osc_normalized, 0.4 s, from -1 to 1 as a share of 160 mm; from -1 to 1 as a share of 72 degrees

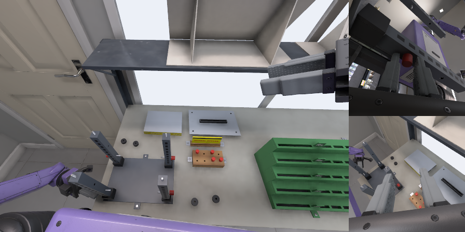R 349 -150 495, 41 70 -58, 86 -50 0, 43. L 192 305 93, -23 -96 17, 50 3 87, 25. Base. Head 6 52. Camera 125 7 648, 62 6 -78, 10 -99 0

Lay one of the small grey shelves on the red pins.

[0.021, 0.010, -0.040, 0.013, 0.043, -0.042, 0.95, 0.054, 0.144, -0.023, 0.004, 0.014, 0.006, 0.46, 0.000, 0.000, 0.000, 0.000, 0.000]
